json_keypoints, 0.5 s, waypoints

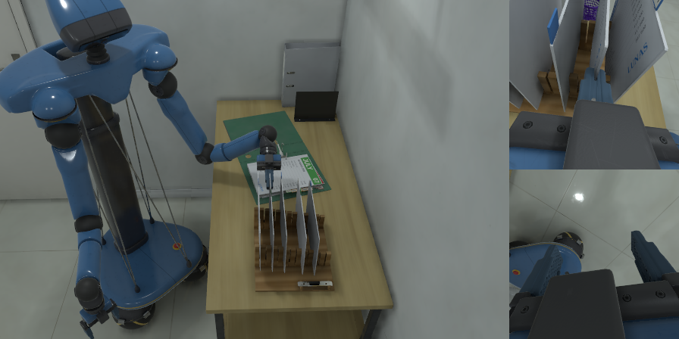R 459 -443 713, 0 0 -100, 0 -100 0, 94. L 599 278 975, 63 -65 -43, -73 -69 -2, 2. Base. Camera 1364 -660 2155, -50 55 -67, 74 67 1
{"right": {"points": [459.4, -443.0, 833.2, 459.3, -386.0, 713.2, 459.3, -500.0, 713.2]}, "left": {"points": [523.8, 356.2, 1026.4, 590.9, 270.2, 975.2, 606.8, 285.2, 975.6]}, "base": [0.0, 0.0, 0.000]}

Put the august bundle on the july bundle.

{"left": {"points": [485.1, 392.4, 1201.3, 556.4, 304.3, 1160.6, 570.9, 318.1, 1161.1]}, "base": [0.1, 0.0, 0.000]}
